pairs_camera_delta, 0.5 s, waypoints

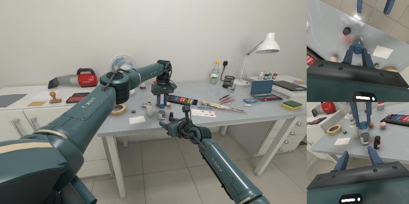R 69 99 635, -46 -9 88, 87 -24 43, 58. L 48 13 711, 0 88 48, -95 15 -28, 27. Camera 457, 0 -87 -48

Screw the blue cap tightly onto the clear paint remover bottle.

R: position x=+0 y=+0 z=+0 rotation rx=-0.1 ry=+0.2 rz=+0.3 | L: position x=+0 y=+1 z=+0 rotation rx=+0.0 ry=+0.1 rz=+0.0 grip=+20
